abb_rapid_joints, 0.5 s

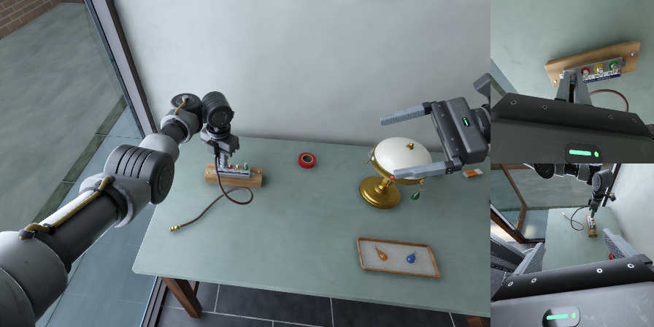R joints 64 59 -47 105 -65 33 -135, 507 -232 360, 5 87 -49, 98 6 19, 110. L joints 58 -3 -6 30 -58 -87 -143, 671 149 77, 0 1 -100, -45 -89 0, 11. Torso joints 818. Camera 127 9 710, 65 8 -76, 12 -99 0
T_ROB_R: MoveAbsJ [64.2,58.5,-47.1,104.8,-65.0,32.5,-135.3], vmax, fine, tool0;
T_ROB_R: g_MoveTo 110.0;
T_ROB_L: MoveAbsJ [58.0,-3.0,-5.6,30.1,-58.2,-86.6,-143.3], vmax, fine, tool0;
T_ROB_L: g_MoveTo 10.8;
Set_torso [817.7];

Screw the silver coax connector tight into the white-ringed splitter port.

T_ROB_L: g_MoveTo 25.8;
